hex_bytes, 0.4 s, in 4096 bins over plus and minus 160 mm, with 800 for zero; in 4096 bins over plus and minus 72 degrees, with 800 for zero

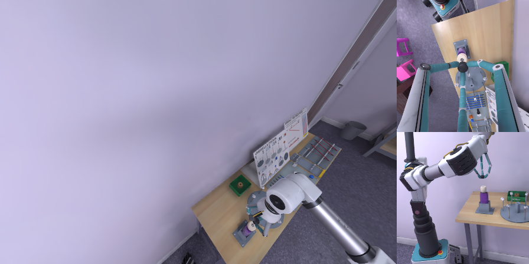R 262 714 166, 0 100 0, 14 0 99, 21, tips 0 -17 198, 14 9 198, -15 9 199. Base. Camera 969, 0 68 73, 100 1 0

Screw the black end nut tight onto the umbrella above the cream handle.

7EC7F980880D8057F5F68800800800800800800800800800800800800
